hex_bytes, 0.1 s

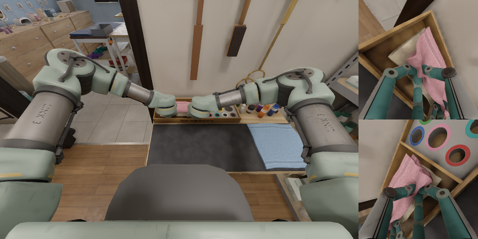R 84 497 496, 0 76 65, 1 65 -76, 1, tips 0 -13 146, 6 4 144, -5 5 144. L -55 495 501, 0 77 63, -1 -63 77, 3, tips 0 13 144, 7 -5 142, -6 -5 142. Base. Head 0 49. Camera 542, 0 75 66, 100 0 0

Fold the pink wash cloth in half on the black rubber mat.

8037D97E87E18027FFCAE8008008008008008008008008007FE8327E38188027FFE19800800800800800800800800800800800800800800
